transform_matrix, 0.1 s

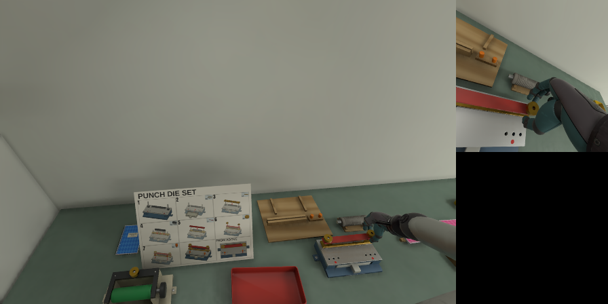R 435 -437 101, -3 1 -100, 95 -31 -3, 35, tips 15 22 124, 24 72 125, 6 72 125, -10 40 66, -22 39 59. Base. Camera 28 143 846, 79 -8 -61, -10 -100 0
matrix: 0.307 0.951 -0.026 0.435 0.952 -0.307 0.008 -0.437 0.000 -0.027 -1.000 0.101; gripper: 0.035; thumb: 0.015 0.022 0.124; index: 0.024 0.072 0.125; middle: 0.006 0.072 0.125; ring: -0.010 0.040 0.066; little: -0.022 0.039 0.059
base: 0.000 0.000 0.000

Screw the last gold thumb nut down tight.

matrix: -0.217 0.976 0.000 0.435 0.976 0.217 -0.001 -0.441 -0.001 0.000 -1.000 0.106; thumb: 0.014 0.021 0.124; little: -0.021 0.039 0.058
